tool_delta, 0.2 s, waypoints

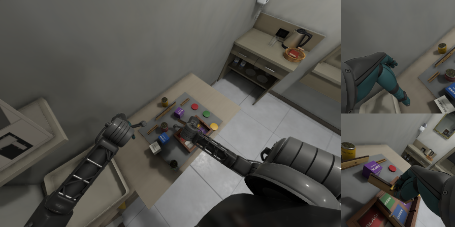R 132 792 333, -2 100 10, 51 -7 86, 2, tips 15 39 124, 24 56 125, 6 56 125, -10 43 56. L -210 571 229, 0 100 0, 55 0 -83, 96, tips 15 12 123, 21 -106 124, 4 -106 125, -13 -107 122. Base. Camera 927, 0 88 47, 100 0 0

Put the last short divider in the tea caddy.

R465512506499499519498t502515494i499493497m500493497r500500500 L500500500500500500500 B500500500
